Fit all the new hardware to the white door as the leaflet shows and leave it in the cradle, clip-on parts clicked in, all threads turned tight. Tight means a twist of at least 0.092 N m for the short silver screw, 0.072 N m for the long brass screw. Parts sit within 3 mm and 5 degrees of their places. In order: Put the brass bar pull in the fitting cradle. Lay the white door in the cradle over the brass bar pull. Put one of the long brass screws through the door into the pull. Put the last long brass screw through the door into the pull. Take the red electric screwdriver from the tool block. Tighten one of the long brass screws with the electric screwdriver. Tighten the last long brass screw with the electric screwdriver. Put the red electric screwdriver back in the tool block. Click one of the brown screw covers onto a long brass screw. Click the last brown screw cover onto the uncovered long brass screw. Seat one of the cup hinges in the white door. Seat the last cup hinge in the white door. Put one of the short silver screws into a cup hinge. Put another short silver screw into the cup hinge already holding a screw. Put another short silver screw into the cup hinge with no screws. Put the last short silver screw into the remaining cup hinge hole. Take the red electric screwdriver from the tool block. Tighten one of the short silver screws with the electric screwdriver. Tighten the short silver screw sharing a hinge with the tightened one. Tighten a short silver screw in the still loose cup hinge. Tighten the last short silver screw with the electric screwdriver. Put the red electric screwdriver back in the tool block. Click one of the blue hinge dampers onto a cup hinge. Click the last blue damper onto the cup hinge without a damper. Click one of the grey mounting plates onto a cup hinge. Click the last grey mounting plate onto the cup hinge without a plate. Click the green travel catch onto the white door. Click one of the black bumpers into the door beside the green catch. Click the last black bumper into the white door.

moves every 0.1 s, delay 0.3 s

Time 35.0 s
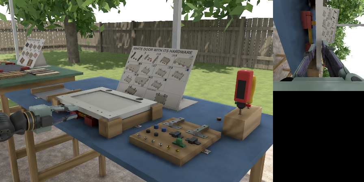C515 R444578452569511571508401508020e338578345

R532496467488500513500
R532496467488500513500
R532496466487500513500
R532496466487500513500
R533496467487500513500
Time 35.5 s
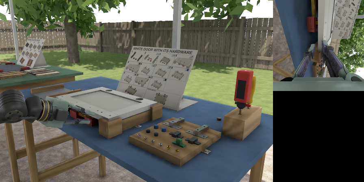C515 R462576434563543565531410531020e343571359

R534497469487500513500e540459549
R536498472486500513500
R538498475487500513500
R540499479487500512500
R542500481487500513500
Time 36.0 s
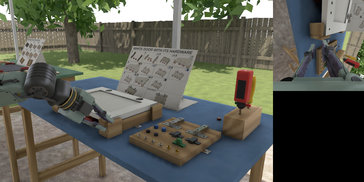C515 R482574415547574548552432553020e362551386

R542501483487500513500e564475522
R543500482487501512500e566478516
R542500482488500512500e566483509
R541501482488500512500e565488504
R542500482487500512500e567490498
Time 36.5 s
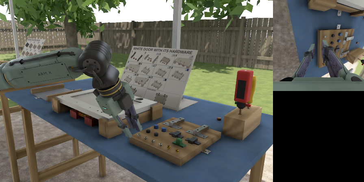C515 R503574406529591530564459565020e398537400

R543500482487500512500e567491493
R540502483488500512500
R535502486490500510500
R523509491494500506500
R511514495497500503500
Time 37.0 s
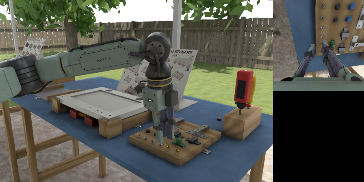C515 R526574396506600506570491571020e434531399

R503511499
hold
R500500500
hold
hold
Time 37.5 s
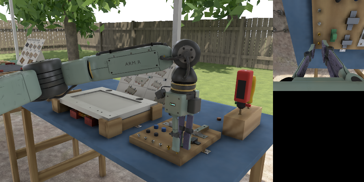C515 R532579394499600500570501571020e444534396

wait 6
R501501501
hold
R500501500
hold
hold
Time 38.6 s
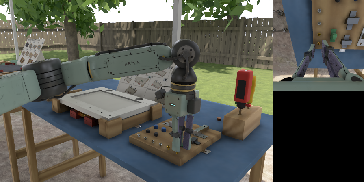C515 R532579394500600500570500571020e444534396

R500502500
R500505500
R499507500500500499500
R499506500
hold
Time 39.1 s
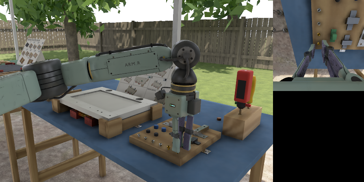C515 R532580394500600500570500571020e444534396

R500501500
R500500500500500500480
R500500500
hold
hold
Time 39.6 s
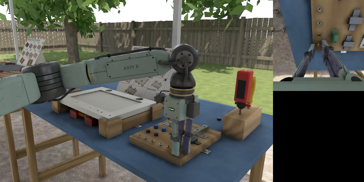C515 R532582394501600500570500571020e443536396

hold
hold
R500499500
R500495500e499494500
R500490500
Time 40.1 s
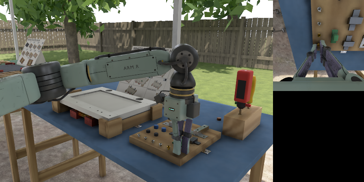C515 R532582394501600500570500571008e443536396

R500487500
R499487500
R496483504
R490480509
R479483520e479484505
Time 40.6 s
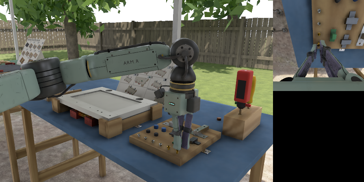C515 R532576394501600500570500571008e443532396

R468489529e468481507
R463491534e464487507
R462492534e464493506
R463493534
R463493534
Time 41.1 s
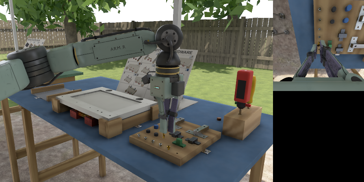C515 R519569406501600500570499571008e430525399

R462492535e471497502
R461492535e471484499
R462492534e472483497
R462492535e476491498
R462492535e478497498
